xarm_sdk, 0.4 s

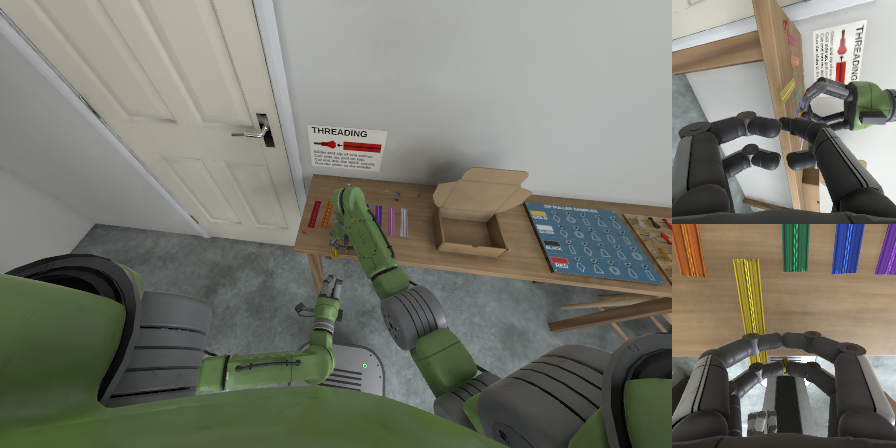R 486 23 30, 3 -1 -100, 3 -100 1, 0, tips 18 -8 130, 18 5 130, -18 9 131, -18 -9 132. L 356 58 27, 97 0 -25, 25 -17 95, 0, tips 0 0 147, 18 -11 108, -18 -11 109, -18 11 109. Base. Camera 102 10 748, 54 7 -84, 13 -99 0
right.set_servo_cartesian([486.3, 22.9, 29.6, 179.3, -1.8, 1.8])
right.set_gripper_position(0)
right.move_thumb(18.4, -7.9, 129.8)
right.move_index(18.4, 5.2, 130.1)
right.move_middle(-18.4, 8.9, 131.3)
right.move_ring(-18.4, -8.6, 131.7)
left.set_servo_cartesian([356.3, 57.9, 27.0, 105.0, -9.2, 87.4])
left.set_gripper_position(0)
left.move_thumb(0.3, -0.1, 147.0)
left.move_index(18.4, -11.0, 108.2)
left.move_middle(-18.4, -11.4, 108.6)
left.move_ring(-18.4, 11.5, 108.7)
base.move(0.0, 0.0, 0.0)

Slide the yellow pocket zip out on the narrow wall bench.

right.set_servo_cartesian([457.6, 59.3, 8.8, 180.2, -2.1, 1.7])
right.move_thumb(18.4, -7.1, 129.5)
right.move_index(18.4, 3.3, 129.1)
right.move_middle(-18.4, 4.5, 128.6)
right.move_ring(-18.4, -3.6, 129.1)
left.set_servo_cartesian([356.2, 58.2, 27.0, 104.9, -9.2, 87.3])
left.move_thumb(0.4, -0.5, 146.9)
left.move_index(18.4, -10.9, 108.1)
left.move_middle(-18.4, -11.5, 108.9)
left.move_ring(-18.4, 11.5, 108.9)
base.move(0.1, 0.0, 0.0)
